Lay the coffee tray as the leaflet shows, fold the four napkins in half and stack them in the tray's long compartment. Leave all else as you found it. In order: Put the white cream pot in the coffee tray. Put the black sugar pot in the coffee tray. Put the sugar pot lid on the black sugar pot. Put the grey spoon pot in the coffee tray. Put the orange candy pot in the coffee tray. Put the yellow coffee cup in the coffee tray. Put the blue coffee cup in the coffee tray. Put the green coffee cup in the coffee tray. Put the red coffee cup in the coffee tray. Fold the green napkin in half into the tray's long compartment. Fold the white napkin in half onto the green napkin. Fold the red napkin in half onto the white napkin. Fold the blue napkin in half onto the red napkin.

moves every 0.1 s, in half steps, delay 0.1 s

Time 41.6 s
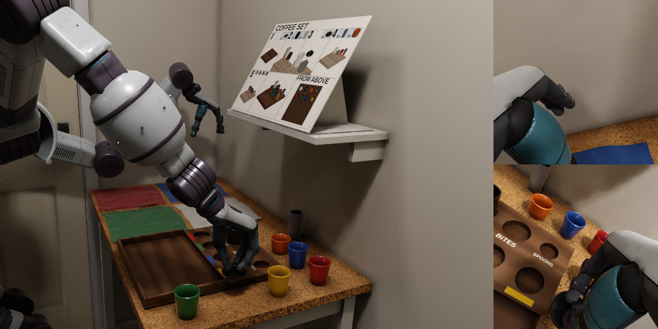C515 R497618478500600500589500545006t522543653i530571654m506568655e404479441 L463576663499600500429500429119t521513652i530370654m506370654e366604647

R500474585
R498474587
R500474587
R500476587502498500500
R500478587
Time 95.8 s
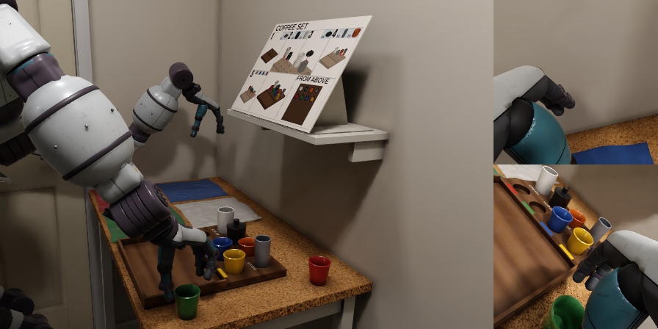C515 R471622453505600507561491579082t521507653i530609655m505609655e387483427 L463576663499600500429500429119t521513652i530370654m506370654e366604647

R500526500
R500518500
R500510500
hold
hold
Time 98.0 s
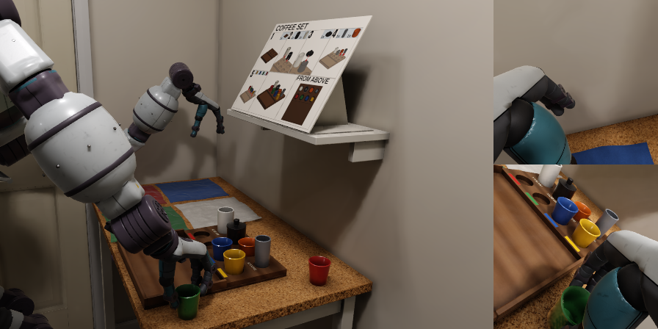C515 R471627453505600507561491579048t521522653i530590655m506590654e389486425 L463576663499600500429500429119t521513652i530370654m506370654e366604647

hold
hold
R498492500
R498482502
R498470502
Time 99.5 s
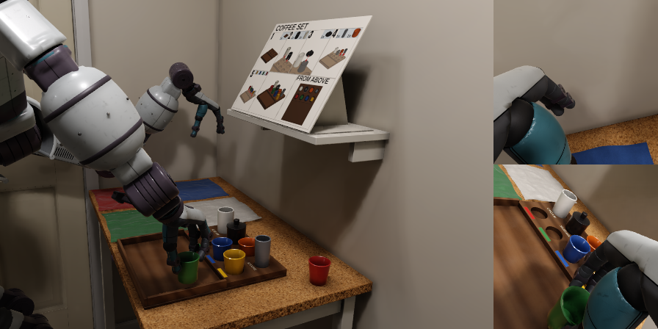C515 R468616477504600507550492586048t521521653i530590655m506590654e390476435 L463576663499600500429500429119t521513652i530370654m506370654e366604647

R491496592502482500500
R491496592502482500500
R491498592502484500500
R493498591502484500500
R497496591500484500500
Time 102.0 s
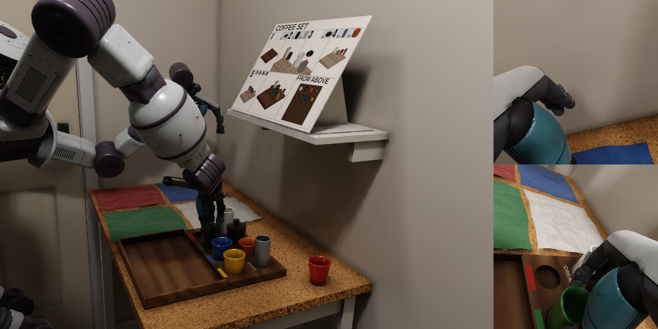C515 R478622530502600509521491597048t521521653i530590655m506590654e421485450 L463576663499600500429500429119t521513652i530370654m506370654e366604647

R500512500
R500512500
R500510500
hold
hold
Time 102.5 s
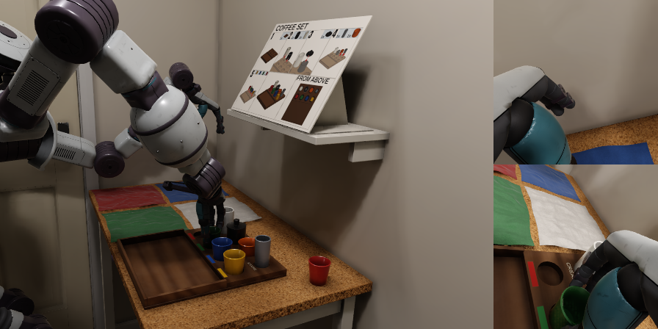C515 R478625530502600509521491597048t521521653i530590655m506590654e423488449 L463576663499600500429500429119t521513652i530370654m506370654e366604647

hold
R498500500t501511499i499493499m500496500
Rt500504500i500498500m500499500
Rt500499500i500501500m500501500
hold
Ri500501500m500501500
Rt501499500m500501500
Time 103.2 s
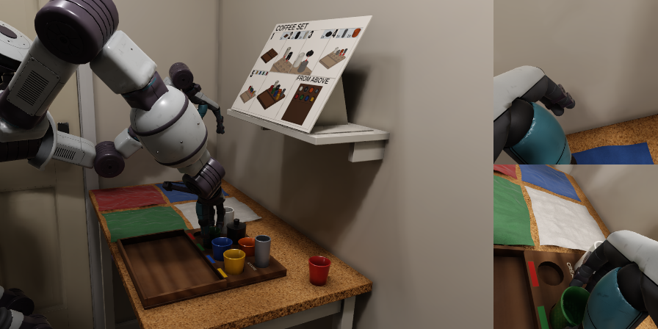C515 R478625530502600509521491597051t521520653i530592655m506591655e423488449 L463576663499600500429500429119t521513652i530370654m506370654e366604647

Rt501497500i500503500m500503500
Rt500494500i500508500m500508500
Rt500496500i500507500
Rt500499500m500504500
Rt500501500
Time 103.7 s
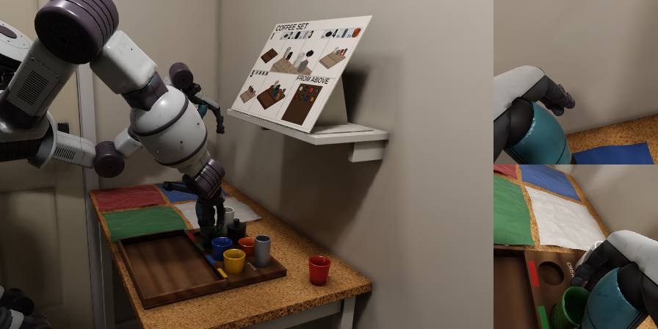C515 R478625530502600509521491597063t521515653i530599655m506599655e423488449 L463576663499600500429500429119t521513652i530370654m506370654e366604647

hold
Rt500501500
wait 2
R500492500
R500482500
R500470500
R502462500
R506454497
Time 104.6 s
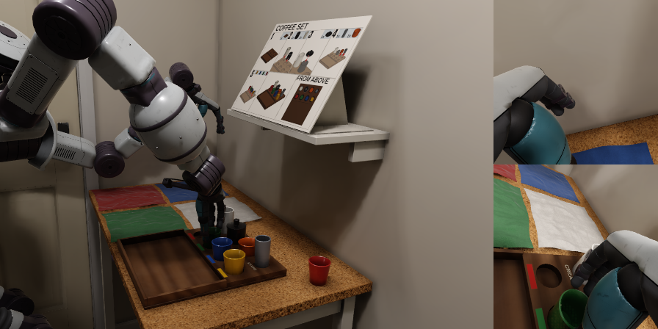C515 R478621530502600509521491597062t521517653i530599655m506599655e420483451 L463576663499600500429500429119t521513652i530370654m506370654e366604647

R511450493
R522448483
R535450476t500499500i499501500m500502500
R554460465500506500500t500495500i499505500m500505500
R568476460500514500500t500492500i500508500m500508500
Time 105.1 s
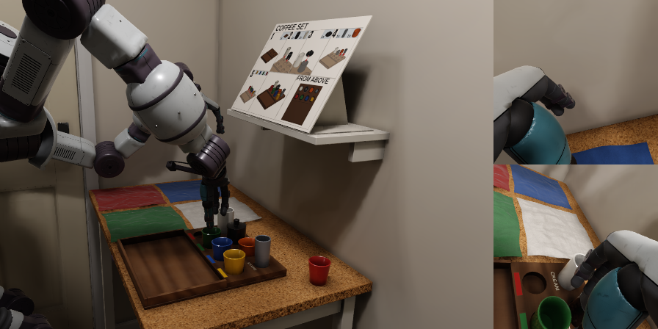C515 R483608526502600509521491597063t521516653i530600655m505600655e415475455 L463576663499600500429500429119t521513652i530370654m506370654e366604647

R579490456500520500500t500491500i500508500m500508500
R585500454502524500500
R587504453502526500500t500497500
R587504453502526498500
R587502455500524498500
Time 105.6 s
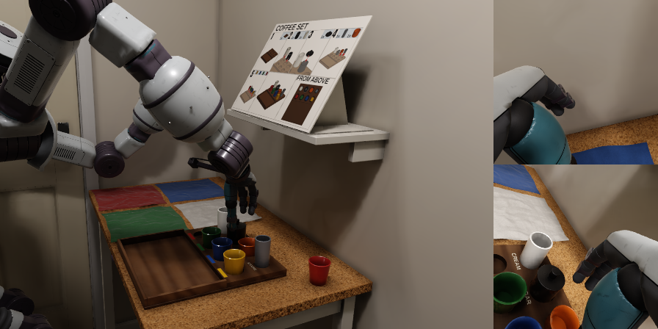C515 R503606515503599510539490592081t521507653i530609655m505609655e420479456 L463576663499600500429500429119t521513652i530370654m506370654e366604647

R587502455500526498500
R587504455500526498500
R585504456502524498500
R580502458502522496500
R572504461502520496500
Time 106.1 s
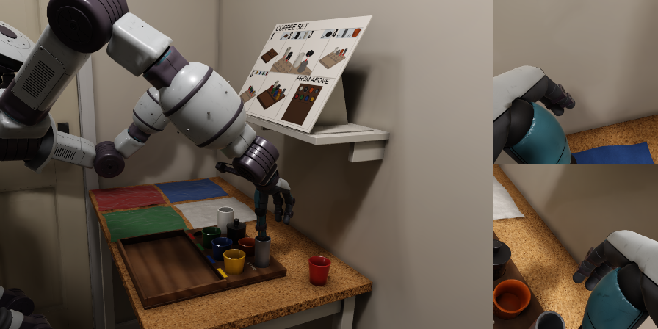C515 R523607505505599510555489583082t521507653i530609655m505609655e426484458 L463576663500600500429500429119t521513652i530370654m506370654e366604647

R561506469500518498500
R553512474500512498500
R548518480500506498500
R546524480
R544526481
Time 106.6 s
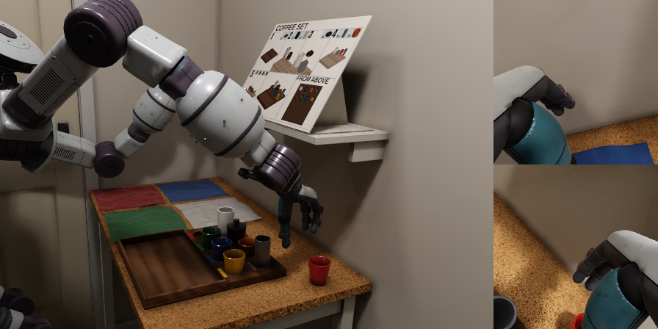C515 R540609497507599510565488575082t521507653i530609655m505609655e434492459 L463576663499600500429500429119t521513652i530370654m506370654e366604647

R544528483
R541524485
R535522488
R525514491
R517510492
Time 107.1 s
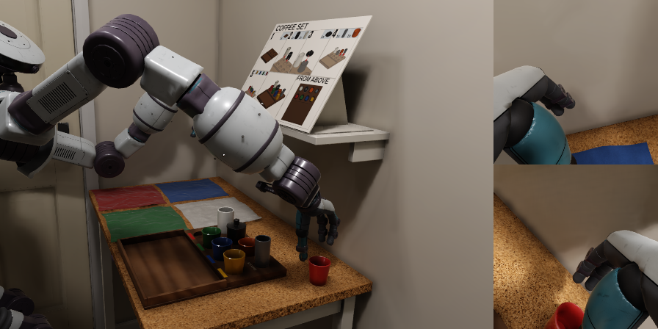C515 R550615493508599510565488575082t521507653i530609655m505609655e441501460 L463576663499600500429500429119t521513652i530370654m506370654e366604647

R510504497
hold
R500500500
hold
hold
R500508500
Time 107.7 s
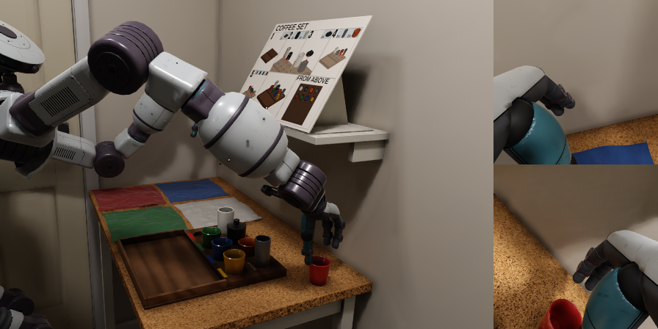C515 R551616492508599510565488575082t521507653i530609655m505609655e441503460 L463576663499600500429500429119t521513652i530370654m506370654e366604647

R500516500
R500526500
R502530502
R502534502
R500532500
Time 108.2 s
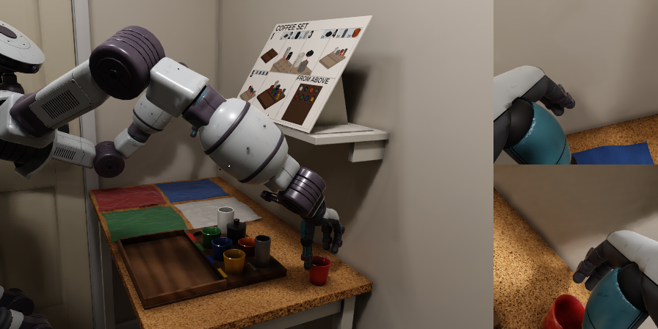C515 R551622492508599510565488575082t521507653i530609655m505609655e443507459 L463576663499600500429500429119t521513652i530370654m506370654e366604647

R498526498
R498518500
R500508502
hold
R502500500
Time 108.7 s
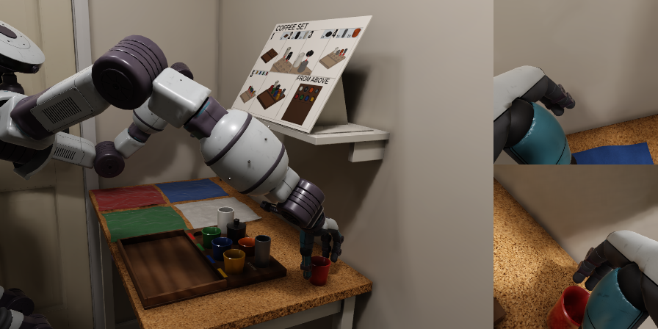C515 R551626492508599510565488575082t521507653i530609655m505609655e444509458 L463576663499600500429500429119t521513652i530370654m506370654e366604647

hold
hold
Rt500504500i500498500m500496500
Rt500507500i500495500m500493500
Rt500510500i500492500m500490500
Rt500511500i500490500m500489500
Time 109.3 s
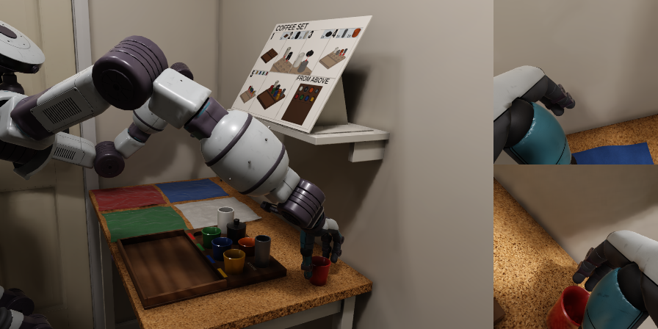C515 R552626492508599510565488575073t521511653i530605655m505604655e444510458 L463576663499600500429500429119t521513652i530370654m506370654e366604647

Rt500511500i500489500m500489500
Rt500510500i500489500m500489500
Rt500509500i500489500m500489500
Rt500498500i500498500m500499500
Rt500504499i500497499m500499499
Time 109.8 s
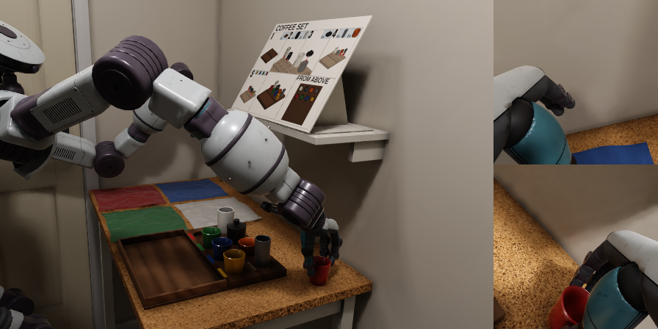C515 R552626492508599510565488575049t521521654i530592655m505590656e444510458 L463576663499600500429500429119t521513652i530370654m506370654e366604647

Rt501511498i500495498m501498498
Rt501515497i500492498m501496498
Rt501513498
Rt501515498i500490499m500494499
hold
hold
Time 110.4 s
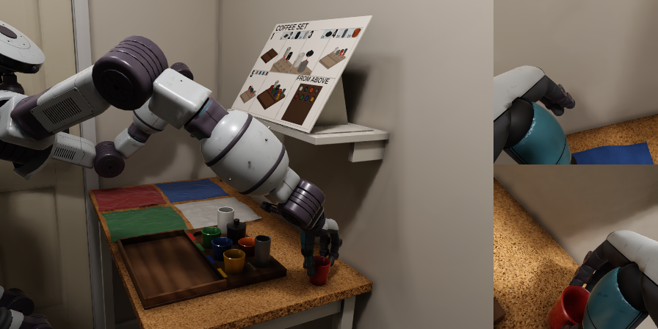C515 R552627492508599510565488575048t522522653i530591655m506590655e444510458 L463576663499600500429500429119t521513652i530370654m506370654e366604647

hold
R498492500
R496484498
R494470497
R491464495
R483458492
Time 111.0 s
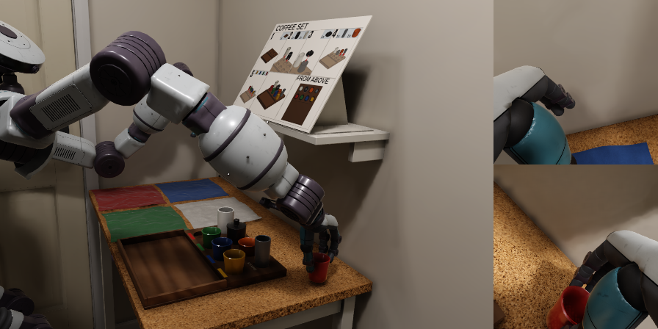C515 R551622492508599510565487575048t522522653i530591655m506590655e442506458 L463576663499600500429500429119t521513652i530370654m506370654e366604647

R471462489500498500500
R456466483500496500500
R441472477500494502500
R430472472498492502500
R426470470498492502500
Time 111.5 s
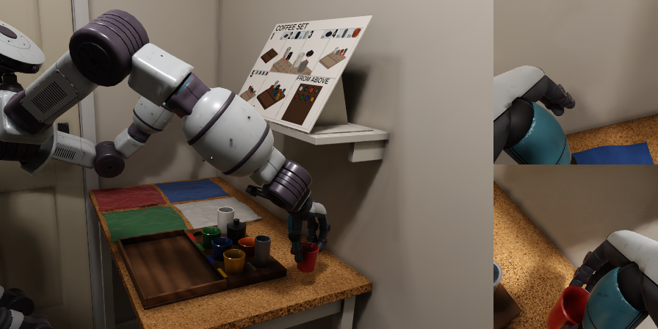C515 R539614487508599510562488577048t522522653i530591655m506590655e433496453 L463576663499600500429500429119t521513652i530370654m506370654e366604647

R422470469500492500500
R420470469500492502500
R417474476500490502500
R416476488500488502500
R412486506500486502500
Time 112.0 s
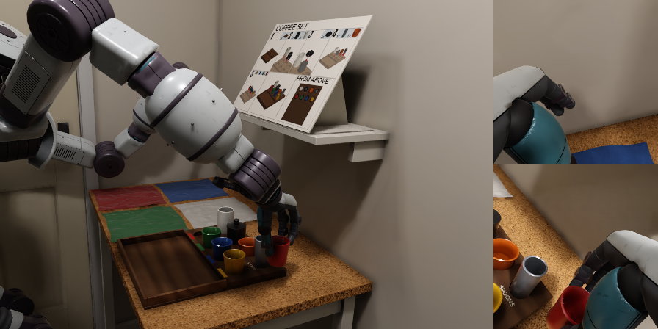C515 R519607481508599510556487582048t522522653i530591655m506590655e418485447 L463576663499600500429500429119t521513652i530370654m506370654e366604647

R412492522498484502500
R409496531498484502500
R412496537500484502500
R423496551500484502500
R440498568500486502500
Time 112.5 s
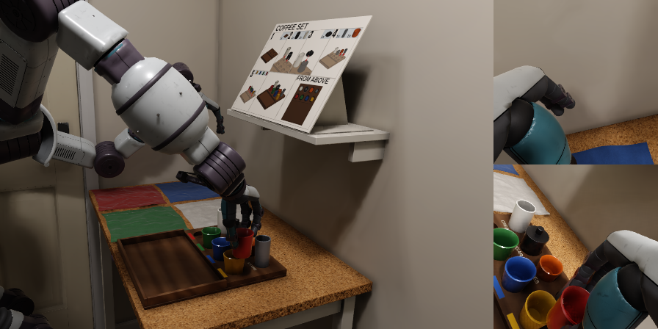C515 R497606488506599511545488588048t522522653i530591655m506590655e407478444 L463576663499600500429500429119t521513652i530370654m506370654e366604647

R451500582500486502500
R458502586500488502500
R458500586500488502500
R458498586500488500500
R458498586502488500500
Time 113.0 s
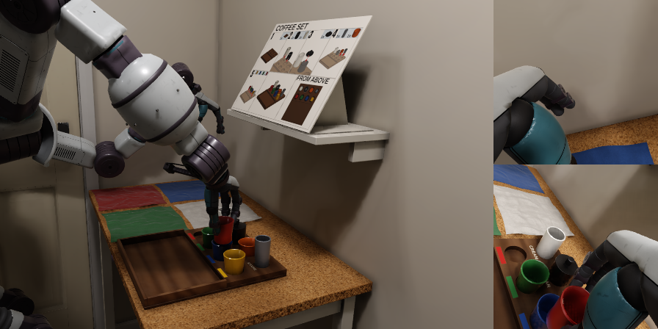C515 R486606509504599511536489593048t522522653i530591655m506590655e407475448 L463576663499600500429500429119t521513652i530370654m506370654e366604647

R458498588502490500500
R460500585502490500500
R458500586500488500500
R458500586502488500500
R460500583502488502500
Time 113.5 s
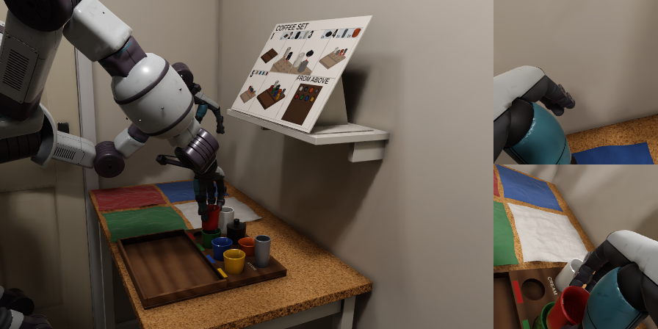C515 R475606531503599511527488596048t522522653i530591655m506590655e410474452 L463576663499600500429500429119t521513652i530370654m506370654e366604647

R465502575502490500500
R470506566500492500500
R480520551502494500500
R490534533
R498542518
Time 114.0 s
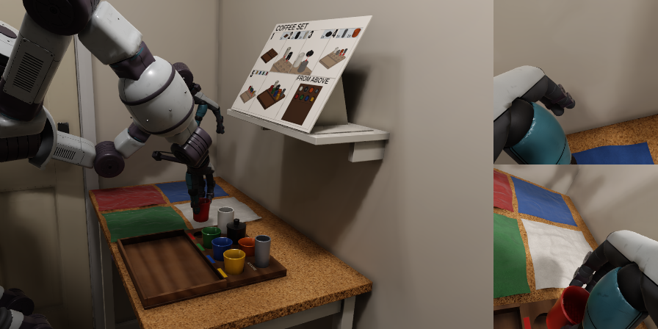C515 R469610546503599512521488597048t522522653i530591655m506590655e417477455 L463576663499600500429500429119t521513652i530370654m506370654e366604647

R501540510
R503536506
R500532502
R500526500
R500518498
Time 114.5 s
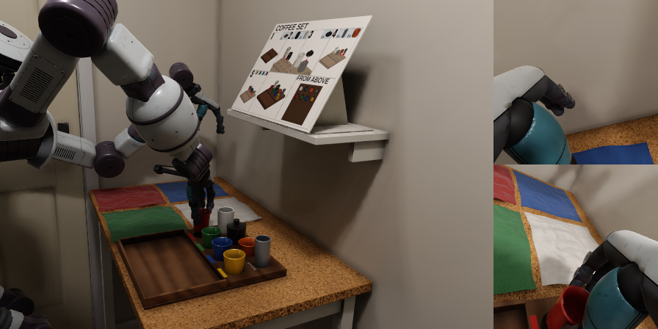C515 R469619548502599512521488597048t522522653i530591655m506590655e423486452 L463576663499600500429500429119t521513652i530370654m506370654e366604647

R500510500
hold
hold
hold
R500504500
R500508498
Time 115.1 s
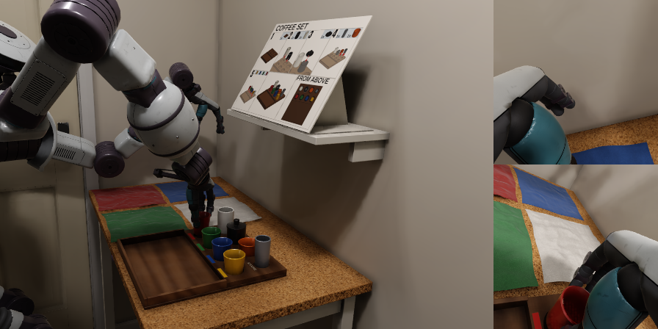C515 R469620548503599512521487597048t522522653i530591655m506590655e424487451 L463576663499600500429500429119t521513652i530370654m506370654e366604647

R500512500
R500512500
R500512500
R500512500
R500512500
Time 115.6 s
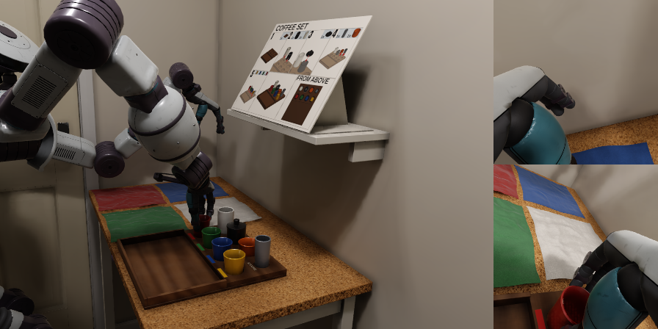C515 R469623547502599512521487597048t522522653i530591655m506590655e425490450 L463576663499600500429500429119t521513652i530370654m506370654e366604647

R500510500
hold
hold
hold
R498500500t501511499i499493499m500496499
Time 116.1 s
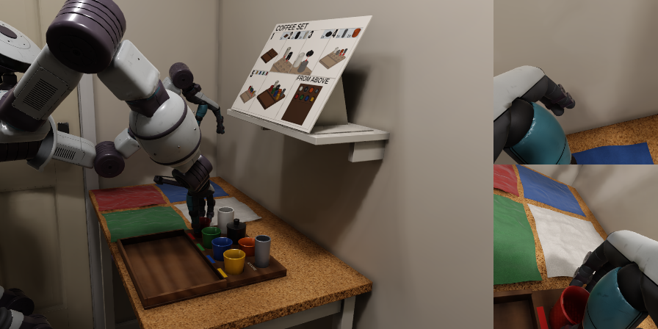C515 R469625547503599512521487597048t522522653i530591655m506590655e426492450 L463576663499600500429500429119t521513652i530370654m506370654e366604647

Rt500504500i500498500m500499500
Rt500499500i500501500m500501500
R500500500
Rt500499500i500501500m500501500
Ri500501500m500501500
Rt500497500i500503500m500503500
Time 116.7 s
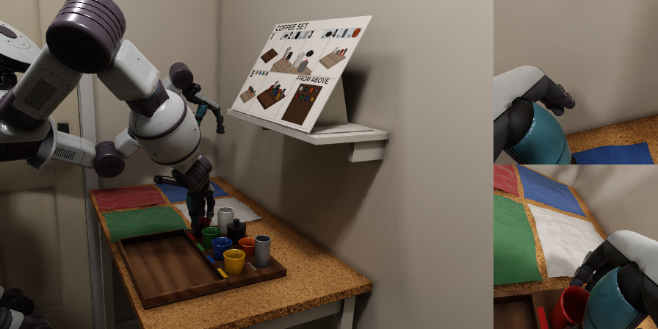C515 R469625548503599512521487597052t521520653i530593655m506592655e427492450 L463576663499600500429500429119t521513652i530370654m506370654e366604647

Rt500494500i500507500m500508500
Rt500496500
Rt500499500i500503500m500504500
hold
hold
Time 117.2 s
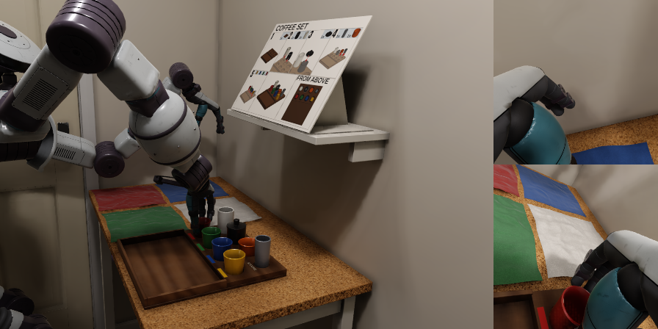C515 R469625548503599512521487597063t521516653i530599655m506600655e426492450 L463576663499600500429500429119t521513652i530370654m506370654e366604647

R500492500
R500482500
R500470500
R500460500
R498452498498502500500
R494450497498506500500
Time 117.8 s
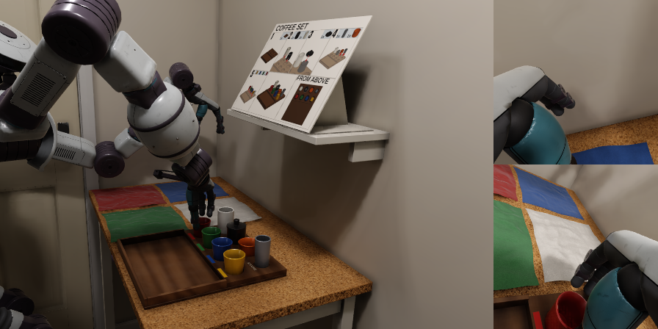C515 R469618547503599512521487597063t521516653i530599655m506600655e422484452 L463576663499600500429500429119t521513652i530370654m506370654e366604647

R483458490498514500500
R476466485498522502500
R472472481498526502500
R472474481498524500500
R474478485496520500500
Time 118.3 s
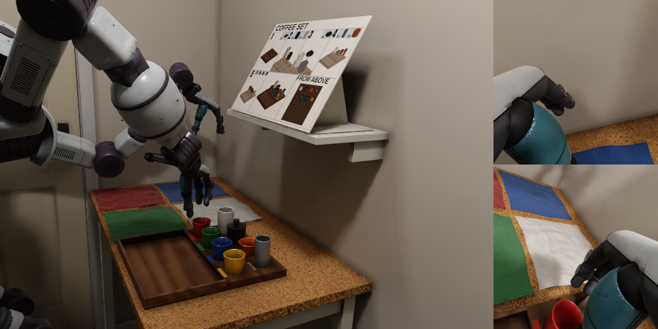C515 R464609544503599510536489593063t521516653i530599655m506600655e410476449 L463576663499600500429500429119t521513652i530370654m506370654e366604647

R480482488496516500500
R487488493498512502500
R491492495500508500500
hold
R498498498500502500500
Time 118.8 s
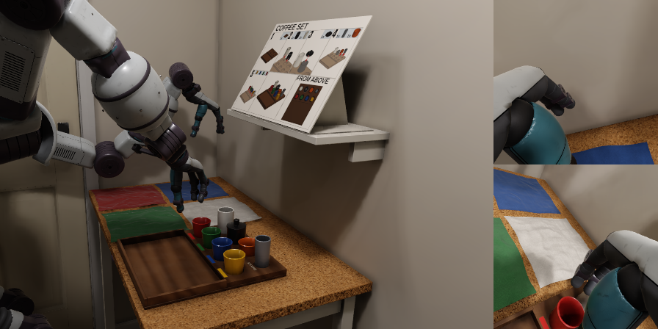C515 R460606542504600508546491588063t521516653i530599655m506600655e405473448 L463576663499600500429500429119t521513652i530370654m506370654e366604647

hold
hold
hold
E507500
E529502
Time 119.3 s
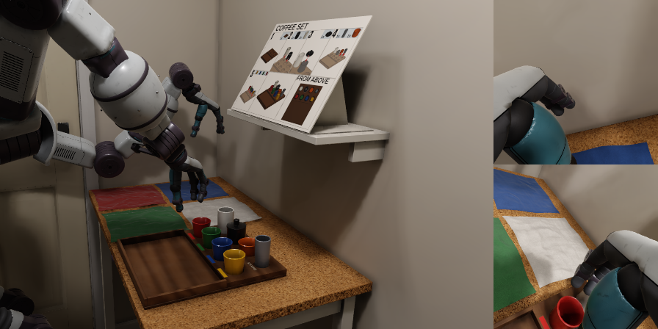C515 R460605542504600508547491588063t521516653i530599655m506600655e404473448 L463576663499600500429500429119t521513652i530370654m506370654e366604647

E562504
E598507
E627509
E644510
E646510
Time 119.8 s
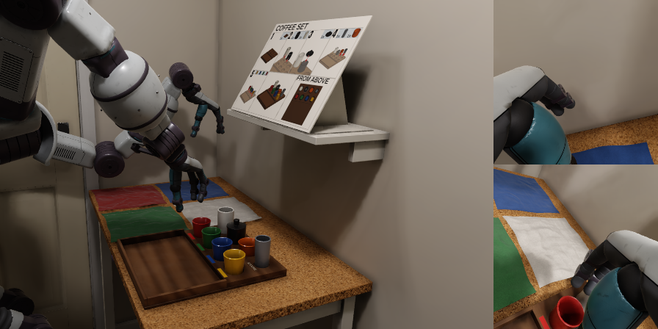C515 R460605542504600508547491588063t521516653i530599655m506600655e404473448 L463576663499600500429500429119t521513652i530370654m506370654e366604647

E632509
E604507
E567505
hold
hold
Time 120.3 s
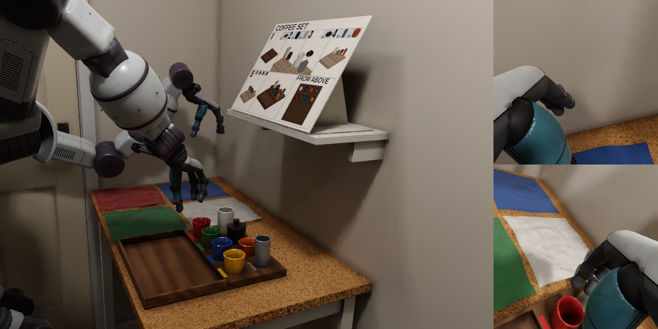C515 R460605542504600508547491588063t521516653i530599655m506600655e404473448 L463576663499600500429500429119t521513652i530370654m506370654e366604647

hold
hold
hold
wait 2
R500496500 L500494500
R500484500e498484501 L500482500e502486490
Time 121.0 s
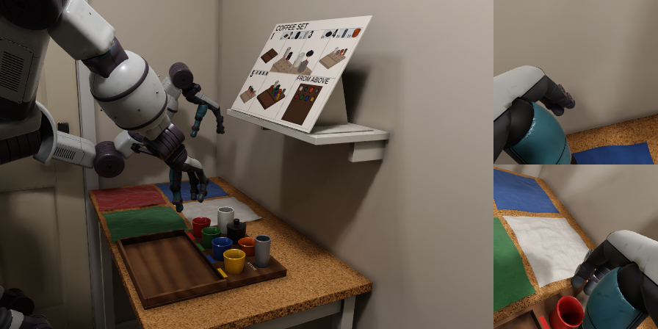C515 R460605542504600508547491588063t521516653i530599655m506600655e404473448 L463576663499600500429500429119t521513652i530370654m506370654e366604647

R500472500e498470501 L500468500e504474483
R500458500e498460501 L499456498e503462482
R499452498e495452504 L499450498e503456485
R500440500e488442507 L499440498502500499500e504446486
R500442500e491442508 L500442500e504446489
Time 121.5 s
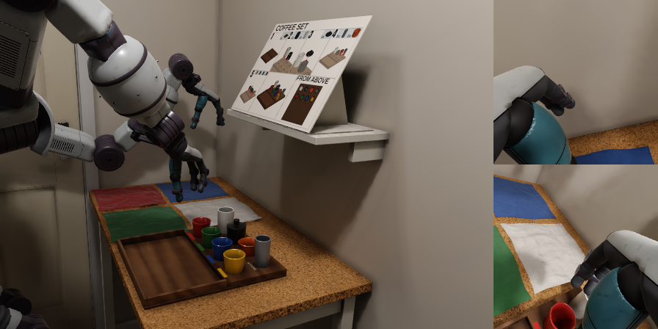C515 R460594541504600508547491588063t521516653i530599655m506600655e402462449 L463564663500600500429500429119t521513652i530370654m506370654e368594643

R500448500e495450504 L500450500e499450490
R500456500e500456500 L500454500e499452490
R503456500502500499500e499456498 L502452499e499452490
R500456500e499456498 L502452499e498452491
R500452500e499454498 L500452500e498450491
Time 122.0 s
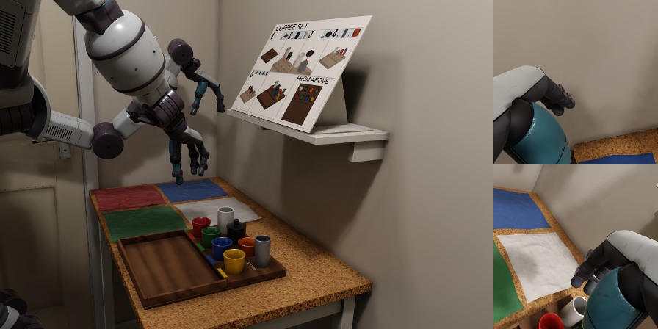C515 R460582542505599509547490588063t521516653i530599655m506600655e401450449 L463551663500600501429501429119t521513652i530370654m506370654e368581641

R500450500e499454498 L498452501e495450491
R500454500e502456496 L497452500502500499500e495450491
R500456500e503456495 L499452498e494450489
R500456500e503456495 L500454500e493450488
R500454500e502456493 L500452500e493446488
